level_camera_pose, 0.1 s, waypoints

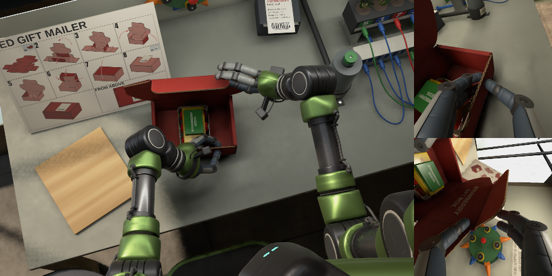R 45 1132 504, -90 31 32, -33 -94 -1, 47, tips 0 -33 146, 12 32 146, -12 32 147. L 18 1303 372, 61 66 44, 36 26 -90, 3, tips 0 11 144, 12 -8 146, -12 -9 147. Base. Camera 2168, 0 95 30, 100 0 0
R511783376410531532467406499047t500500500i500500500m500500500 L505826343561566544536526410003t500500500i500500500m500500500 B500500500

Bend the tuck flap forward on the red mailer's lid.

R521782376410531531469405506047 L504826343562566544536526410009t500502500i500495500m500497500 B499499500
